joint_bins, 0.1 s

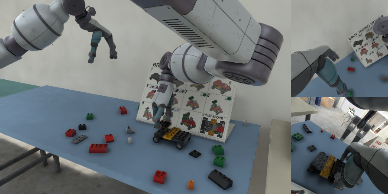R joints 73 24 -81 78 92 -103 -127, 586 -73 64, 1 0 -100, -100 -3 -1, 33, tips 24 21 139, 24 94 139, 9 55 80. L joints 39 43 -20 129 34 -97 39, 599 245 306, 0 0 -100, -100 0 0, 119, tips 21 14 152, 30 -130 154, 6 -130 154. Torso joints 535. Base. Camera -119 -468 447, 79 53 -31, 56 -83 -1

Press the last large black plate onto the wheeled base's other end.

127 127 127 127 127 128 127 38 128 128 128 128 128 128 128 128 128 128 128 128 128 128 128 128 255 128 128 128 128 128 128 128 128 128 128 128 128 128
